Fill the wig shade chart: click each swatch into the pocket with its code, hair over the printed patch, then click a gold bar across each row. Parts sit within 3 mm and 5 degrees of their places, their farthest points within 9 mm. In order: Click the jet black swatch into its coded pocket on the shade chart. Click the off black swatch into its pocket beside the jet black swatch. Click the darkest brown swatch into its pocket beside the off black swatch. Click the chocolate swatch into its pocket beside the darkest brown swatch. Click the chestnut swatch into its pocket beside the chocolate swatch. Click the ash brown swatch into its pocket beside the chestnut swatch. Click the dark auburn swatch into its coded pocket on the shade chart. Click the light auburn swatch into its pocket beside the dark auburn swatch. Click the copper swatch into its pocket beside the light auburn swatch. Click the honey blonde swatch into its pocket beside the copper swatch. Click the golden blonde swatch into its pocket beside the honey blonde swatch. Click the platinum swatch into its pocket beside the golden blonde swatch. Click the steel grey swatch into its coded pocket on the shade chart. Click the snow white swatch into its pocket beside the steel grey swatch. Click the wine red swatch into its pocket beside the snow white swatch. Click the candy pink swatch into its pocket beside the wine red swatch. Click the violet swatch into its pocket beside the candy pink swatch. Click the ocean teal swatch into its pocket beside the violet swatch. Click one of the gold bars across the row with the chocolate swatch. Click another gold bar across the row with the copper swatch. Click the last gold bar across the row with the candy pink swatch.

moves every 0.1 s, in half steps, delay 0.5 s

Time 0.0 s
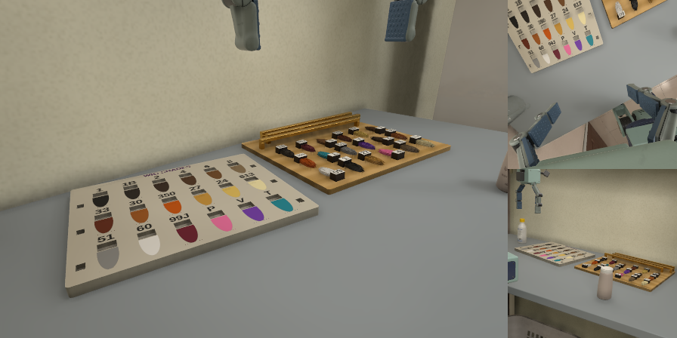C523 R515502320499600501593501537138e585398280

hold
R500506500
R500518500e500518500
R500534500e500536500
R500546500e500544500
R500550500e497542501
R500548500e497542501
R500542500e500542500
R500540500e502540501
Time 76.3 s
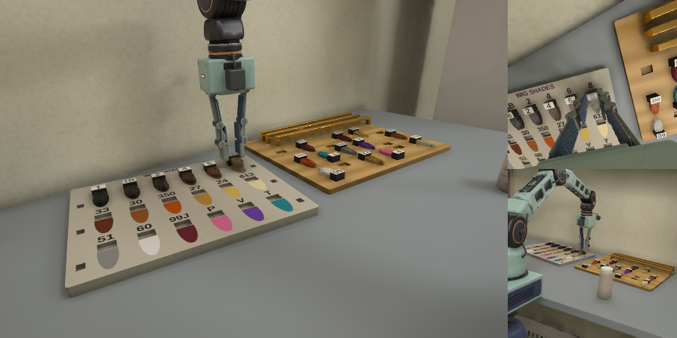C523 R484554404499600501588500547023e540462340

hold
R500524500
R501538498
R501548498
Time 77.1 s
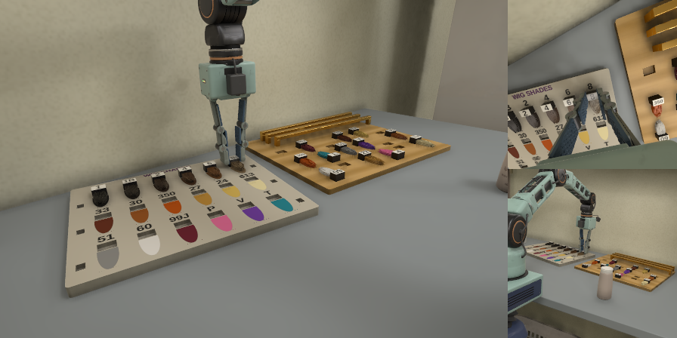C523 R484556404499600501588500547023e540463340

R500502500
R500500500
hold
hold
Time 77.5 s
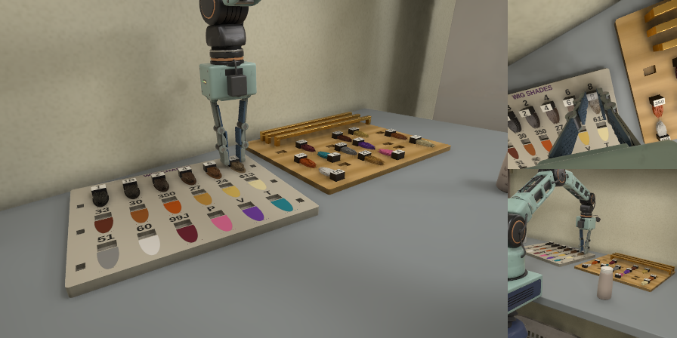C523 R484556404498600502588500547023e540462340

R500498500
R500496500
hold
hold
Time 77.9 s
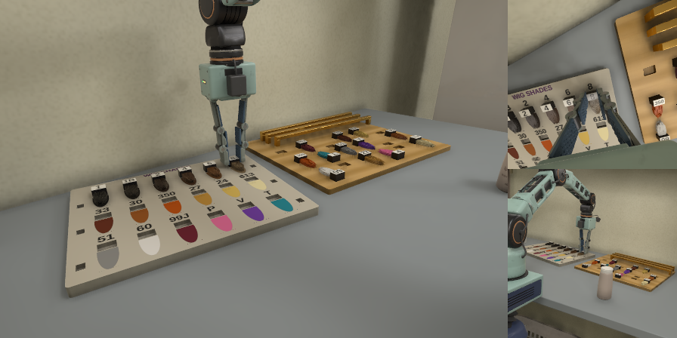C523 R484556404499600501588500547023e540462340

R500500500500500500500
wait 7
R500500500500500500513
hold
hold
hold
R500498500
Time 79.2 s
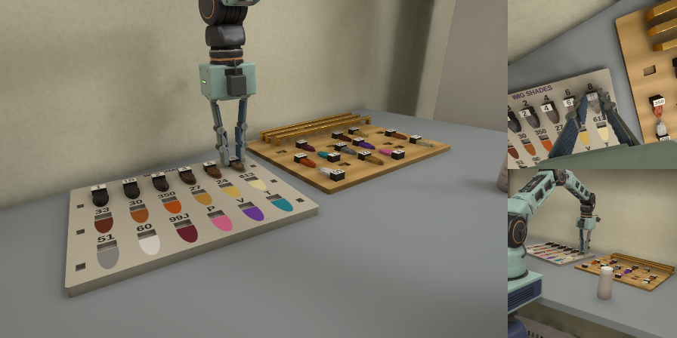C523 R484556404499600501588500547023e540462340

R500486500498500499500
R502474501
R505468507
R510466515
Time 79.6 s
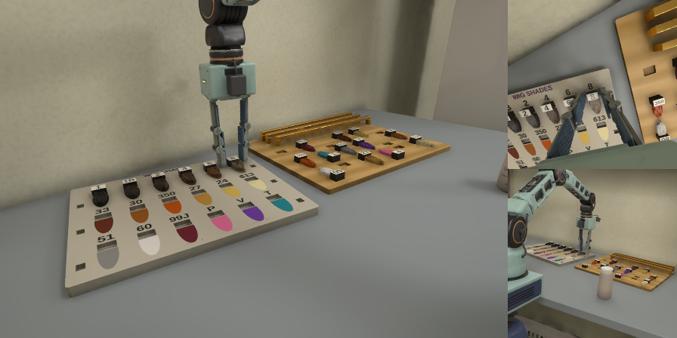C523 R484556404499600502588500547036e540462340

R522470531
R533476547502498501500
R549488563503498502500
R558494575503498502500
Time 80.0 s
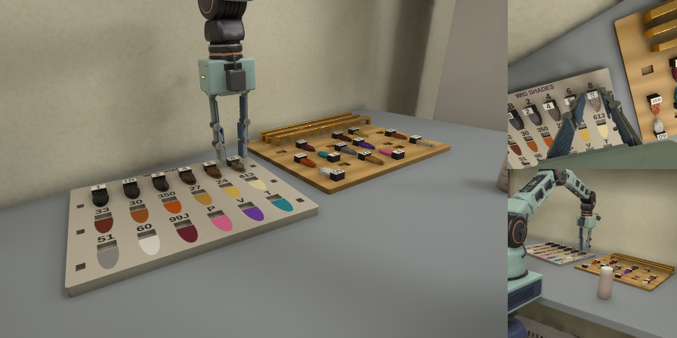C523 R484553404499600501588500547036e541461340

R566498577503498502500
R570502575503498502500
R571500566503496502500
R576500560504496500500
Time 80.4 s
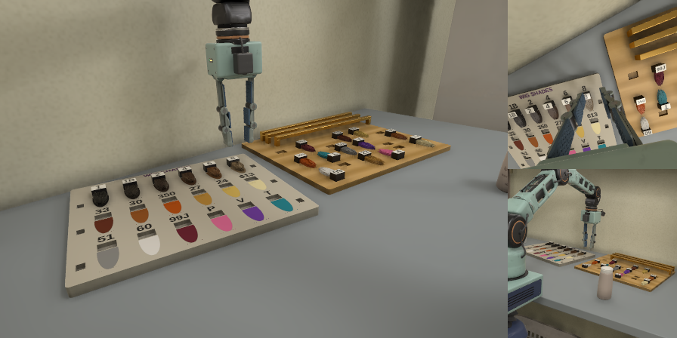C523 R490547412499600502588500547036e545461344

R580500553504498500500
R585500549505498503500
R589500542505498503500
R593500535503498502500
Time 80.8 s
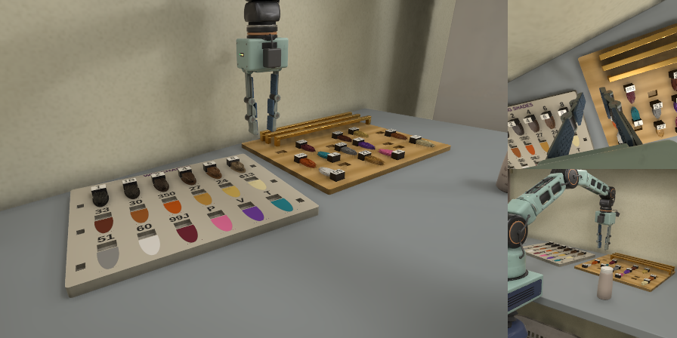C523 R505546429497600504587501549036e552464352

R596502530503498502500
R595506527504498500500
R580512518504498500500
R559520513502498501500
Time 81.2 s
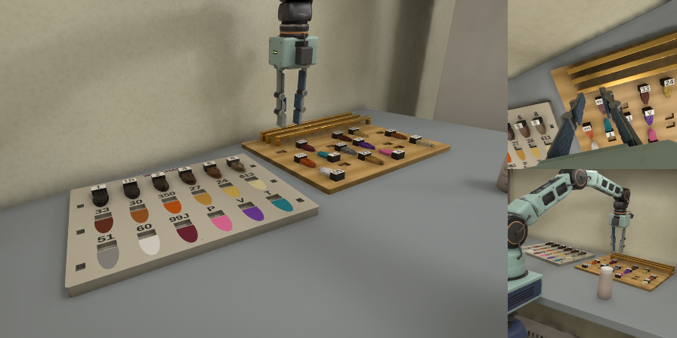C523 R523546440495600507586500551036e562461356

R537524508
R521524503
R509518501
R502512501
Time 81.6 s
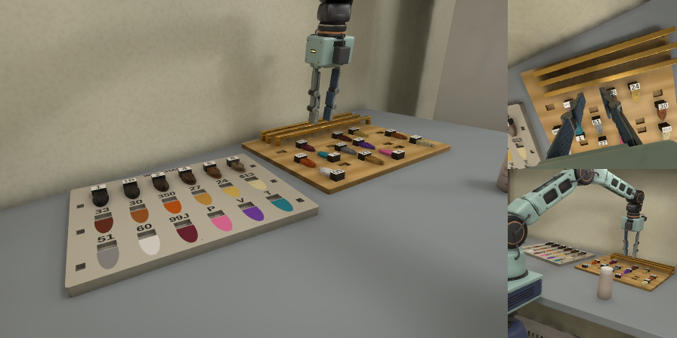C523 R544547446494599510585500552036e571457358

R500508500
R498504499
hold
R500500500
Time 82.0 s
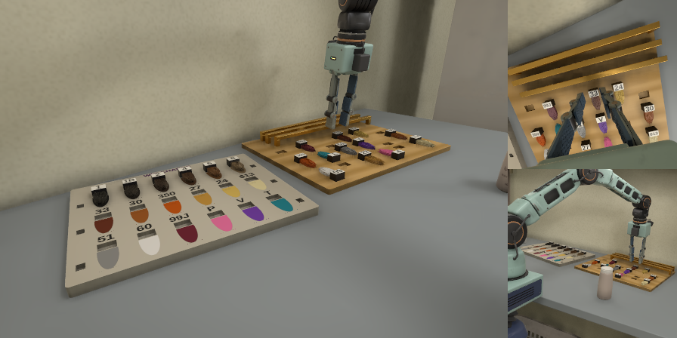C523 R551552448494599510585500553036e574458359

hold
hold
hold
R500506500
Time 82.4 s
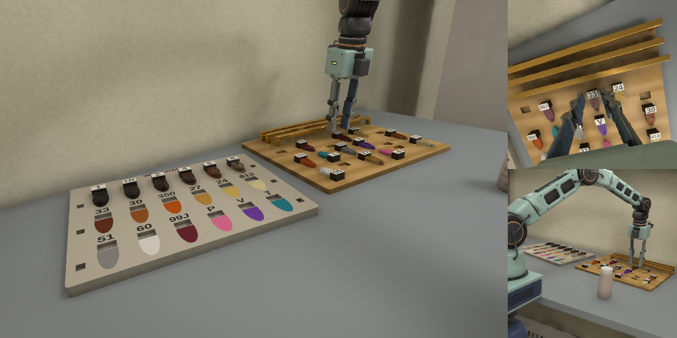C523 R551554448494599510585500553036e574458359

R500512500
R500514500
R500514500
R500512500
R500508500
hold
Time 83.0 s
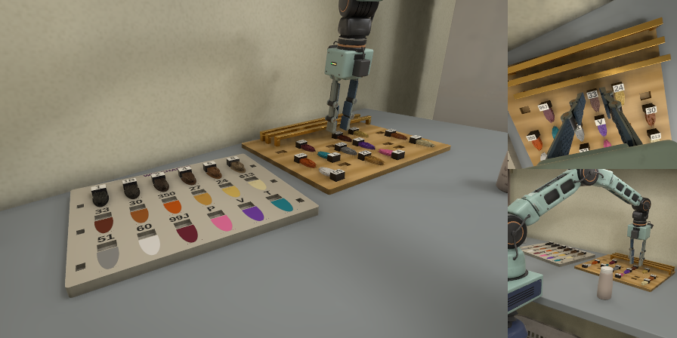C523 R551555448494599510585500553036e574459359

hold
R500500500502500501464
hold
hold
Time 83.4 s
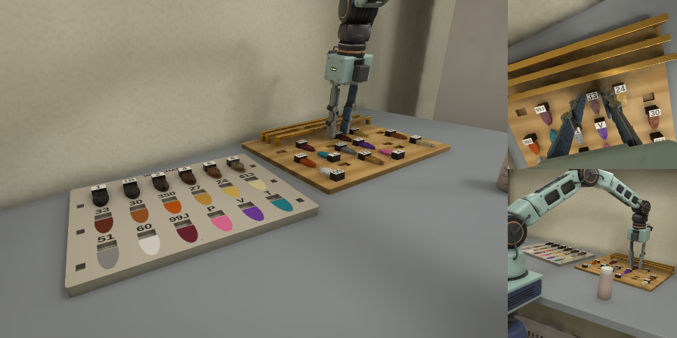C523 R551557448494599510585500553036e574459360

hold
hold
hold
R500498500
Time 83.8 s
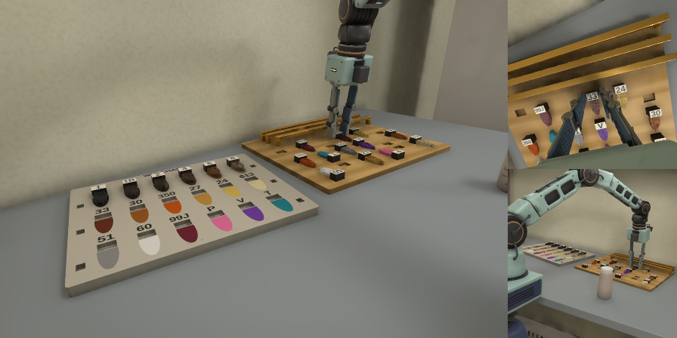C523 R551557448493599511585500553024e574459360

R500488500
R500476500
R497466494
R493460484
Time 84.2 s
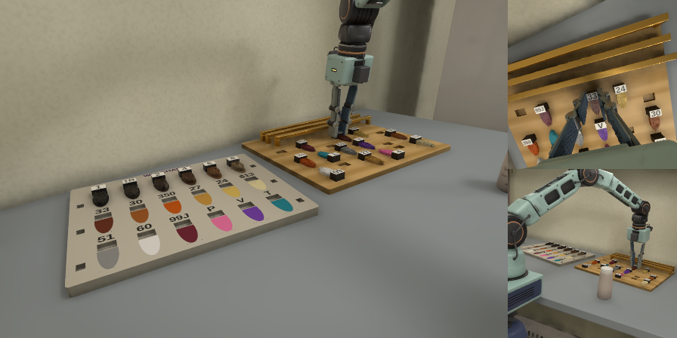C523 R551557448493599511585500553023e574459360

R484464468498500499500
R473472450
R460484429
R451490412498502499500
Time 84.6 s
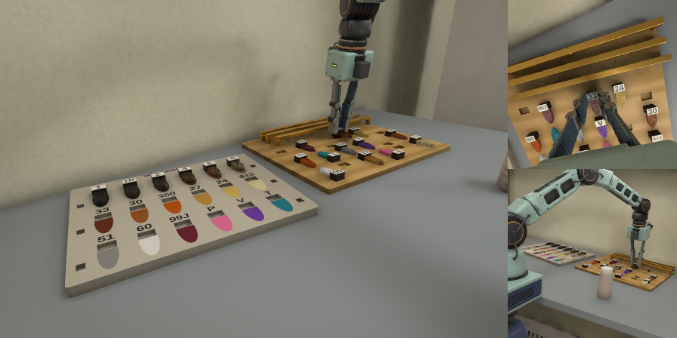C523 R551553447493599511585500553023e574457358

R448496406
R445498406
R443500410
R441500413498502499500
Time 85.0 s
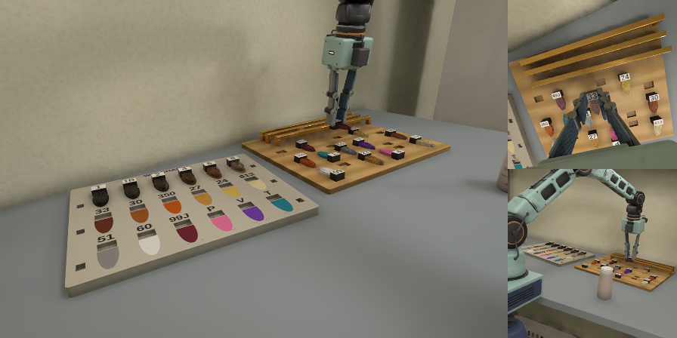C523 R545547437494599511585500553023e572448350

R440500415
R438500416
R435500421498502499500
R431500423
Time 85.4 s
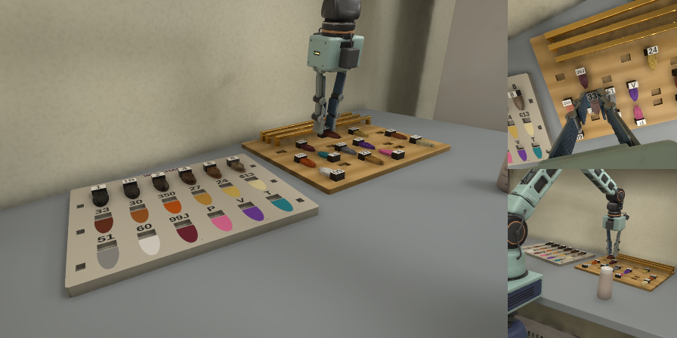C523 R533546416494599511586500552023e568438337

R428500429
R426500432
R423500437497502501500
R419500440
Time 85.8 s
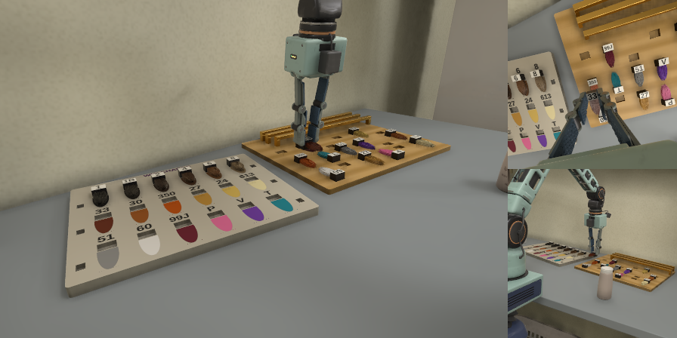C523 R519546398495599510586500550023e564433327

R417500443
R414500446500502500500
R411502451e449524480
R406500455
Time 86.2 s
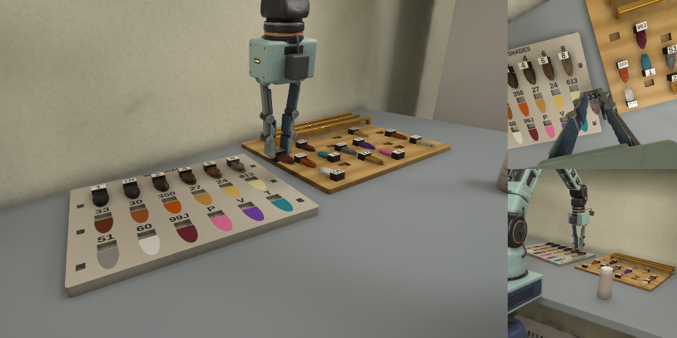C523 R503546383495599509587500550023e558433321

R405500457499500502500
R404500459499502502500
R402502462
R398502465
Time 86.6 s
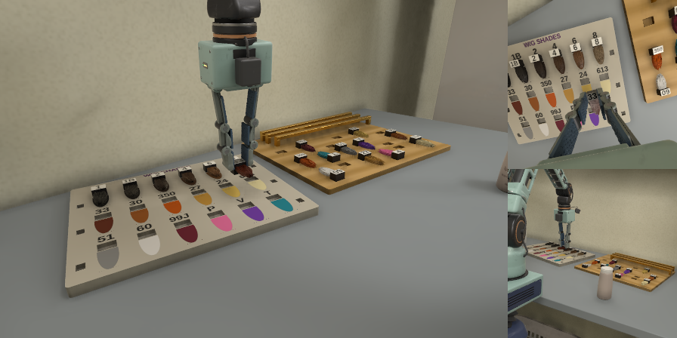C523 R484546371496600509587500549023e548437316

R397504466499502502500
R401506468
R414514474
R432520482
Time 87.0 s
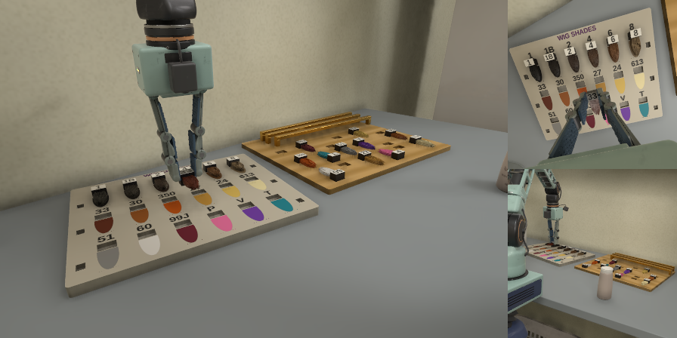C523 R463546362496600508588500548023e536446314

R458524489499500502500
R478524494
R489518498
R496512500
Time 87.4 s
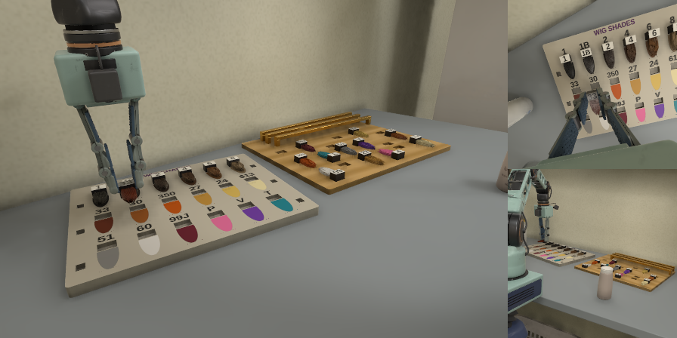C523 R442548355496600508588500547023e524463314

R500508500
hold
R500502500
hold
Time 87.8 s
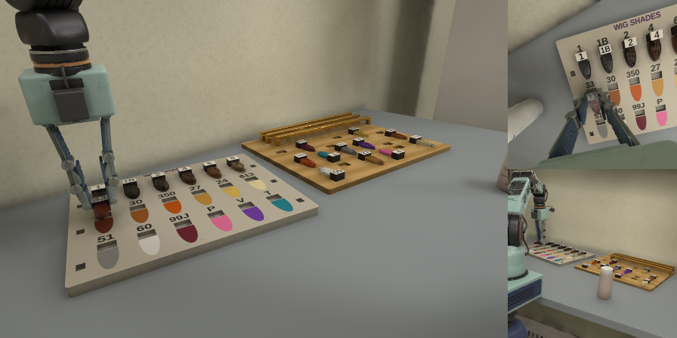C523 R436553354495600507588501547023e519472315

hold
hold
hold
R502502501
